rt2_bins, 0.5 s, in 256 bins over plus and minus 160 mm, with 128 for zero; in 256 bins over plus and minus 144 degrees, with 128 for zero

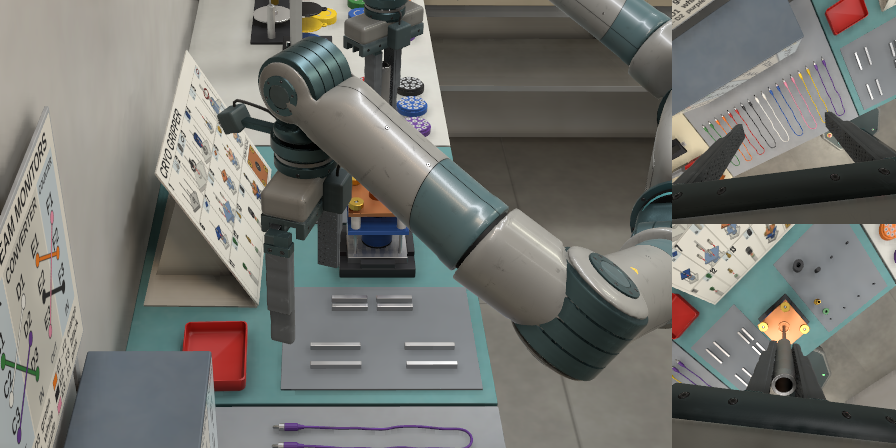R 569 -80 1082, -1 0 -100, -49 -87 0, 24. L 452 560 1211, 0 0 -100, 0 -100 0, 128. Base. Camera 105 1450 1979, 27 -77 -58, -94 -34 1

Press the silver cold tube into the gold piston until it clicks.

0 128 127 79 128 128 128 230 128 128 128 128 128 128 0 128 128 128
